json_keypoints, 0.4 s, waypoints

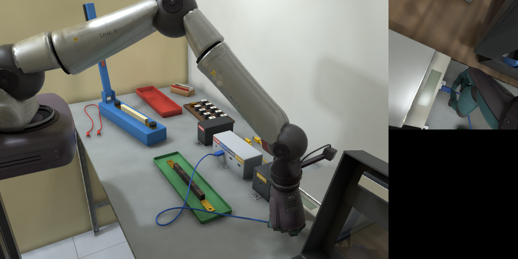R 571 -282 35, 17 55 -81, -12 -81 -58, 0, tips 16 38 107, 19 52 108, 7 45 63, -10 43 56, -22 42 51. Base. Camera 127 -727 583, 38 80 -46, 90 -43 0
{"arm": {"points": [551.1, -349.0, 132.7, 572.7, -274.4, 40.8, 570.2, -290.6, 29.2], "thumb": [16.0, 37.5, 106.8], "index": [19.3, 51.9, 108.0], "middle": [6.6, 45.1, 63.1], "ring": [-10.4, 43.5, 56.2], "little": [-22.4, 42.3, 51.0]}, "base": [0.0, 0.0, 0.000]}

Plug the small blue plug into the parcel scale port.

{"arm": {"points": [552.8, -347.5, 133.9, 574.7, -273.6, 41.4, 572.5, -289.9, 30.0], "thumb": [19.6, 53.8, 96.6], "index": [22.0, 38.0, 98.3], "middle": [6.6, 45.2, 63.1], "ring": [-10.5, 43.7, 56.0], "little": [-21.9, 41.8, 51.4]}, "base": [-0.2, 0.0, -0.001]}
